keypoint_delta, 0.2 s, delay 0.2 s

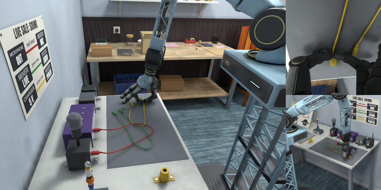R 17 565 955, -19 98 -5, -95 -19 -25, 0, tips 0 -13 158, 30 120 161, 0 9 160, -30 119 161. Base. Camera 572, 1 48 88, 100 -3 0

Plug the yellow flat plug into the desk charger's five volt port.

R499492500t500508496i500493506m500487493r500498502 B500500500
